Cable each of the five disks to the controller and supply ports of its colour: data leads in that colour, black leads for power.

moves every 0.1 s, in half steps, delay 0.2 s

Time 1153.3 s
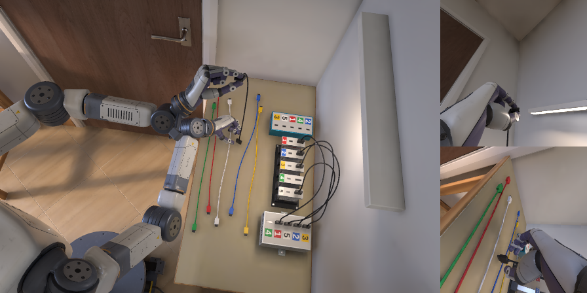C566 R523788388562573472541500591030t515524624i523569625m507569626r490540567l479539560e465760299 L517676374599499514507590456000t515459624i516440625m507455563r490457556l478458551e390702367

R511510502500512500500 Lt501493497
R518516502500516500500t500505500i500496500
R522520500500516500500t500504499i500499500r500500499
R521522498499512498500t501511497i500495499m499495499r500500497l500500498
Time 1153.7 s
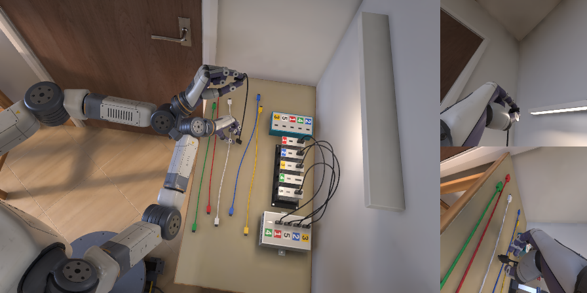C566 R525789388561573469546500589022t515528624i523566625m507564625r490540567l479539560e465758302 L517676374599499514507590456000t515459624i516440625m507455563r490457556l478458551e390702367

R516516496t500505499i500498500m500498500r500500499l500500499
R509510496500502500500t501512497i499494499m500494498r500500498l500500498
R504504499t499494502i500501501m500503501r500500501l500500501
hold
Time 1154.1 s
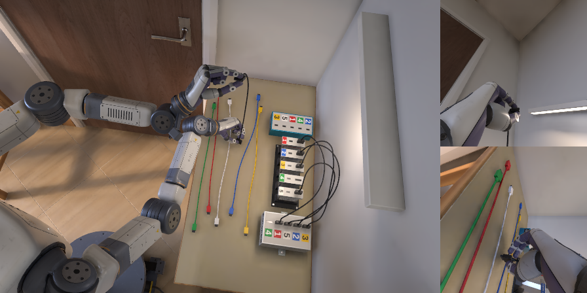C566 R528793387559573465552500586010t515536623i523562625m506561624r490540565l479539558e465756304 L517676374599499514507590456000t515460623i516440625m507455563r490457556l478458551e390702367

Rt500497501i501500500m500500501
Rt501512496i499494498m500493498r500500499l501500499
Rt500505500i500495500m500496500r500500501l501500500
Rm500496501r500500501
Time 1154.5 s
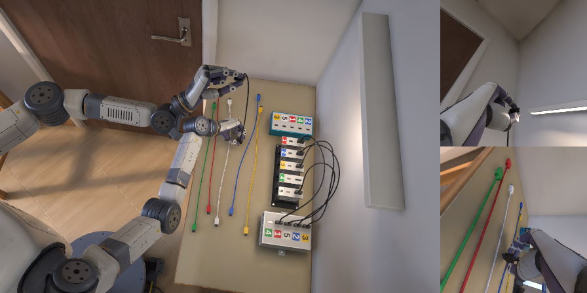C566 R528793387558573465552500585014t515533624i524562625m506561625r490540565l478539559e465756304 L517676374599499514507590456000t515460623i516440625m507455563r490457556l478458551e390702367

Rt500503499i500498499m500498499r500500501
Rt502516494i499493497m499491496r500500497l500500498
Rt503526489i498487495m499487493
Rr500500497l500500497
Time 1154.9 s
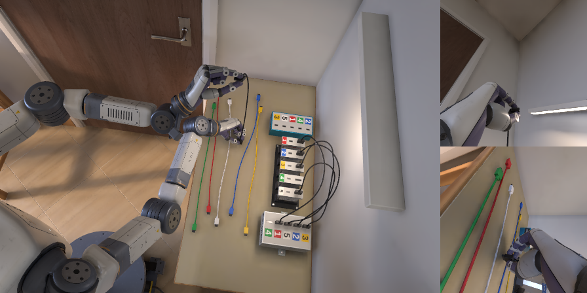C566 R528793387558573465552500585006t515537624i523558625m506558625r490540566l479539559e465756304 L517676374599499514507590456000t515460623i516440625m507455563r490457556l478458551e390702367

Ri498488496r500500497l501500498
R500496500r500500497l501501498
R500494500r500500497l500501498
R500490500r500500497l500500498
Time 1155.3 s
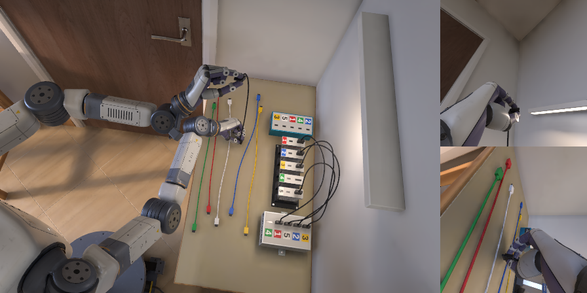C566 R528793387558573465552500585003t515539623i524557625m506557624r490540562l479539556e465756304 L517676374599499514507590456000t515460623i516440625m507455563r490457556l478458551e390702367

R500488500l500500498
Rr500501497l500501498
hold
hold
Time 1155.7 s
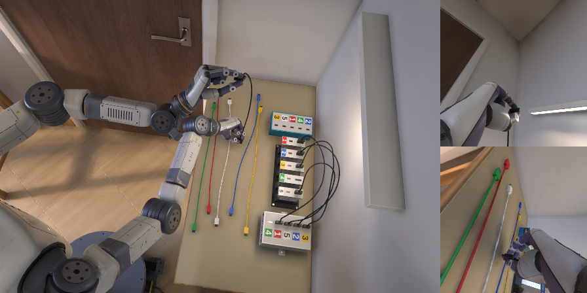C566 R528792387558573465552500585003t515539623i524557625m506557625r491540559l479540553e465756304 L517676374599499514507590456000t515460623i516440625m507455563r490457556l478458551e390702367

Rr499501499l500501499
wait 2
R502482499r500502499 L485506495505502502500t502492498
R503464497498500501500 L470512490510506505500
R511442489498502505500 L452522487518510508500
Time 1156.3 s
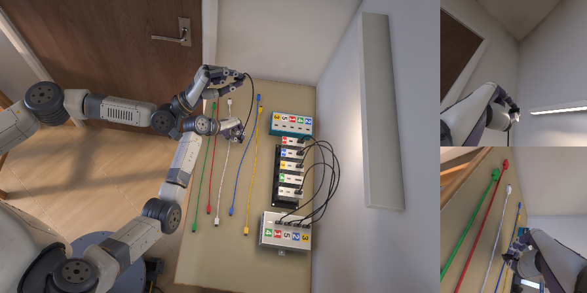C566 R529791387558573465552500585003t515539623i524557625m506557625r490542556l478542551e465756304 L516677373599499513506590457000t515460623i516440625m507455563r490457556l478458551e390702368

R519432482493502509500 L443528481525512510500e436488551
R537428468489500517500 L441536476533512508500t501491497i501510497
R551436454485500523500 L443544470540512508500t502489496i502512496
R564450443483500528500 L450552470543512507500t502487495i502514495
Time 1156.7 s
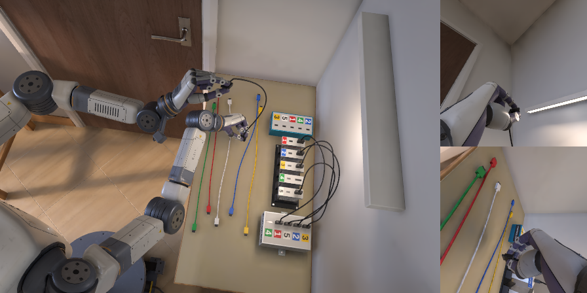C566 R532778383554575461552507585003t515539623i524557625m506557625r490543556l478542551e470752304 L506682370600503507499596472000t515460624i516440625m507455563r490457556l478458551e378701378

R566462442481498529500 L459552471545510504500t502485494i503516494
R569464439486492529500 L468554472548508503500t502483493i503518493e473492515
R567462440491484527500 L474554472548504501500t502481492i503520492e485490510
R563458441499476524500 L480556471549502498500i503520492e493494505
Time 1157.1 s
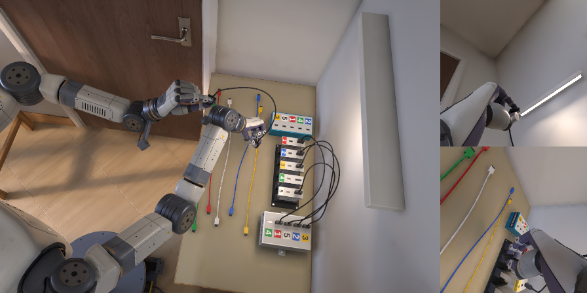C566 R544769371539579453547526584003t515539623i524557625m506557625r490543556l478542551e479744303 L497693364600505502495600503000t516459624i516440625m507455563r490457556l478458551e370700383

R556456446504468520500 L487556471548502496500t502484494i503517494e502498499
R550454451507464517500 L494554472547502495500t502486495i503514495
R543454457510462515500 L497554475547502495500t502488496i502512496
R534458467513464512500 L500548478543500494500t501493497i501508497
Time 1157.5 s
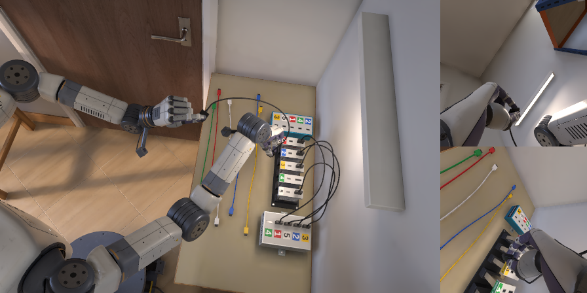C566 R556761360536585462525531592003t515539623i524557625m506557625r490543556l478542551e488740297 L493704358600502502498593536000t515459624i516441625m507455563r490457556l478458551e369700383

R527466475513470510500 L502540484535500495500
R519476482509478507500 L501530487524500495500
R513484489506484504500 L501522491518500497500
R506492493 L500512496e509496496
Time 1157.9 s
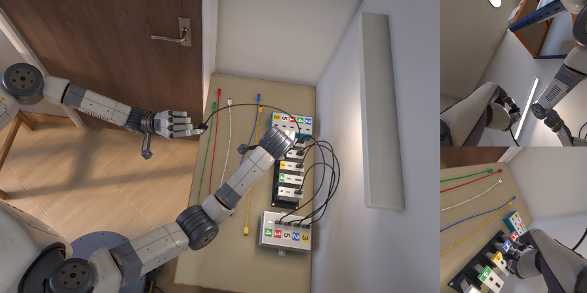C566 R561754355536590477502524597003t515539623i524557625m506557625r490543556l478542551e494736292 L494712354600497502501581558000t515460624i516441625m507455563r490457556l478458551e372702382

hold
R500500500502500499500
hold
R500502500500500500500
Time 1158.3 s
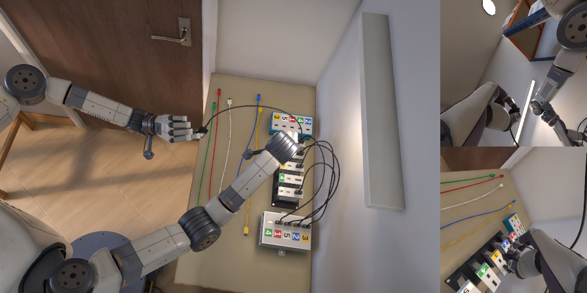C566 R562753355537591480498522597003t515539623i524557625m506557625r490543556l478542551e494736291 L494713354600496502502579562000t515460624i516441625m507455563r490457556l478458551e373701381

R500500500
hold
hold
hold
Re491500510
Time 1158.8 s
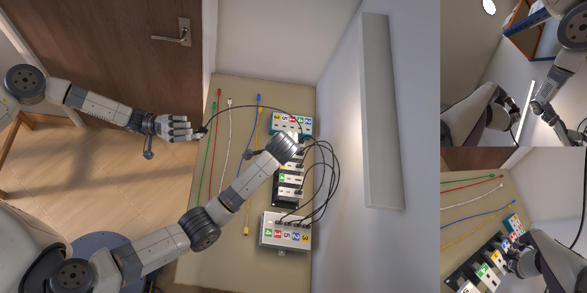C566 R562753355537591480498522597003t515539623i524557625m506557625r490543556l478542551e494736291 L494713354600496502502579561000t515460624i516441625m507455563r490457556l478458551e373701381

hold
hold
hold
hold
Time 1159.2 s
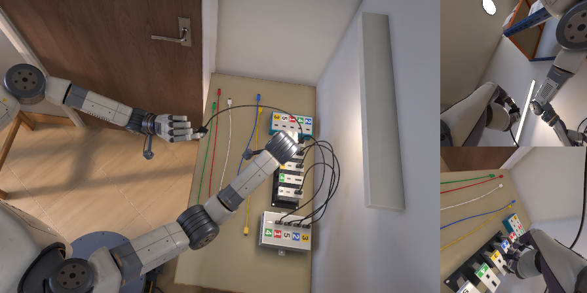C566 R562753355537591480498522597003t515539623i524557625m506557625r490543556l478542551e493736292 L494713354600496502502579561000t515460624i516441625m507455563r490457556l478458551e373701381

R499498498510496503500
R499496498520490507500
R501494497530486512500 L500500500
R503494497537484513500
R504496494543484511500
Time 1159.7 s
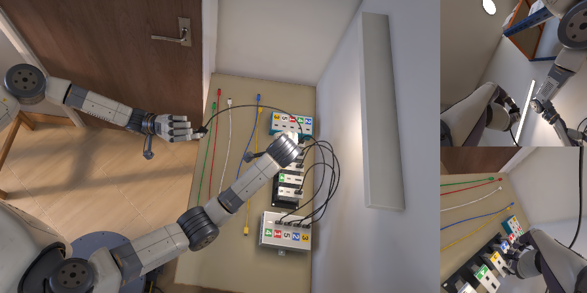C566 R562753355534593489493514599003t515539623i524557625m506557625r490543556l478542551e493738290 L494713354600496502502579561000t515460624i516441625m507455563r490457556l478458551e373701381

R506498493546486508500
R510502487548492501500
R512508482545498493500
R515516477535508480500e461564477
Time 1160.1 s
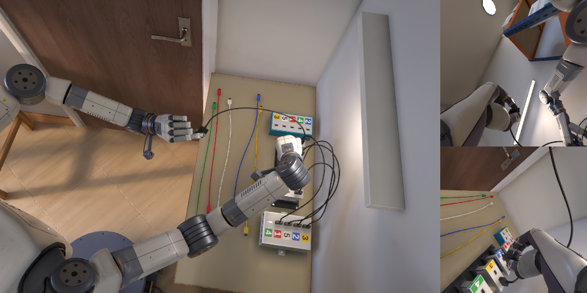C566 R563752355528594522483483597003t515539623i524557625m506557625r490543556l478542551e492744285 L494713354600496502502579561000t515460624i516441625m507455563r490457556l478458551e373701381

R518518474525520471500
R518522474512528465500
R518524474503532464500
R520524473495534465500
